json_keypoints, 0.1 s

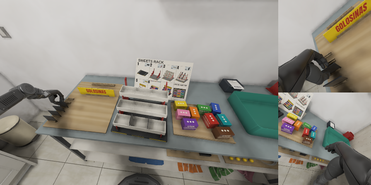R 166 -477 292, 0 0 -100, 95 -30 0, 96, tips 15 -12 123, 21 106 124, 4 106 125, -13 107 122, -28 104 102. L 515 619 65, 0 0 -100, -100 2 0, 15, tips 15 -31 124, 24 -62 125, 6 -62 125, -10 -40 66, -22 -39 60. Base. Camera 85 9 610, 73 7 -68, 9 -100 0
{"right": {"points": [165.8, -476.6, 411.8, 110.7, -459.6, 291.7, 221.5, -494.0, 291.9], "thumb": [15.0, -12.1, 123.1], "index": [21.1, 105.7, 124.2], "middle": [4.0, 106.4, 125.3], "ring": [-12.5, 106.8, 121.6], "little": [-28.2, 104.4, 102.2]}, "left": {"points": [515.8, 619.6, 185.4, 497.6, 619.7, 65.5, 532.9, 619.1, 65.3], "thumb": [15.2, -31.5, 123.9], "index": [24.0, -61.7, 125.4], "middle": [6.3, -61.9, 125.5], "ring": [-9.7, -40.2, 66.1], "little": [-21.6, -39.3, 60.0]}, "base": [0.0, 0.0, 0.000]}

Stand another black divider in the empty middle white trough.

{"right": {"points": [165.8, -476.4, 411.8, 110.7, -459.5, 291.7, 221.5, -493.9, 292.0], "thumb": [14.9, -12.0, 123.1], "index": [21.1, 105.6, 124.3], "middle": [3.9, 106.3, 125.3], "ring": [-12.6, 106.7, 121.6], "little": [-28.2, 104.3, 102.2]}, "left": {"points": [515.9, 619.1, 179.6, 498.1, 619.2, 59.6, 533.1, 618.6, 59.5], "thumb": [15.4, -31.4, 123.9], "index": [24.1, -61.9, 125.5], "middle": [6.0, -61.8, 124.8], "ring": [-9.7, -40.3, 66.5], "little": [-21.4, -39.3, 60.1]}, "base": [0.0, -0.1, 0.000]}
